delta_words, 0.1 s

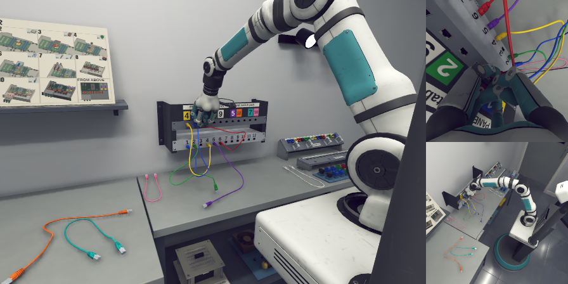R -36 187 942, -17 91 38, -90 1 -44, 7, tips 0 -3 142, -14 5 114, 5 11 138, -10 15 142, 21 7 89. Base. Camera 1308, 0 27 96, 100 -2 0

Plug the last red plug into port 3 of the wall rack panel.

R left 3 up 5 away 4 tipaway 1 close 7t500513490i496502493m497490493r503489494l499500504 B500500500
